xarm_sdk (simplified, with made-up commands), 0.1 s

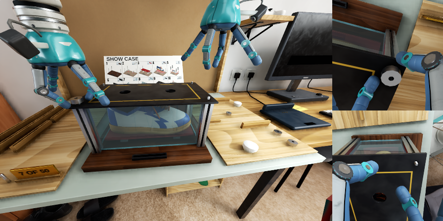R 364 -325 262, 1 0 -100, -27 96 0, 34, tips 0 -24 123, 96 0 109, 0 24 123, -93 0 112. L 464 0 195, 0 0 -100, -54 84 0, 33, tips 0 23 123, 96 0 108, 0 -24 123, -97 0 108. Base. Head -32 29. Camera 154 -48 296, 74 -47 -48, -53 -85 0
right.set_servo_cartesian([363.5, -325.0, 262.3, -179.9, 0.5, -164.2])
right.set_gripper_position(232)
right.move_thumb(0.0, -24.1, 123.4)
right.move_index(96.3, 0.0, 108.5)
right.move_middle(0.0, 23.8, 123.0)
right.move_ring(-92.7, 0.0, 111.6)
left.set_servo_cartesian([463.7, -0.4, 194.9, -179.8, -0.1, -147.0])
left.set_gripper_position(225)
left.move_thumb(0.0, 22.7, 123.2)
left.move_index(95.9, 0.0, 108.3)
left.move_middle(0.0, -24.1, 123.0)
left.move_ring(-96.5, 0.0, 108.3)
base.move(0.0, 0.0, 0.0)
head.move(-32.0, 28.7)

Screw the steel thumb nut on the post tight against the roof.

right.set_servo_cartesian([363.5, -325.0, 262.4, -179.9, 0.5, -164.2])
right.move_index(95.6, 0.0, 108.5)
right.move_middle(0.0, 24.2, 123.5)
right.move_ring(-95.8, 0.0, 108.5)
left.set_servo_cartesian([463.2, -0.7, 195.4, -179.9, -0.2, -135.5])
left.set_gripper_position(220)
left.move_thumb(0.0, 23.0, 123.6)
left.move_index(96.0, 0.0, 108.1)
left.move_middle(0.0, -23.8, 123.4)
left.move_ring(-96.5, 0.0, 108.1)
base.move(-0.1, 0.0, 0.0)
head.move(-31.9, 28.7)
